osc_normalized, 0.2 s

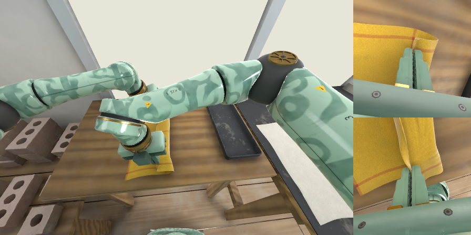R 365 73 56, 2 -18 -98, 8 -98 18, 2. L 600 94 57, 24 -37 -90, 8 -91 40, 2. Base. Camera 206 2 437, 67 1 -74, 1 -100 0

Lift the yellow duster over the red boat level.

[-0.002, 0.029, -0.025, -0.007, -0.002, 0.000, 0.67, -0.004, 0.029, -0.025, -0.008, -0.003, -0.005, 0.68, 0.000, 0.000, 0.000]
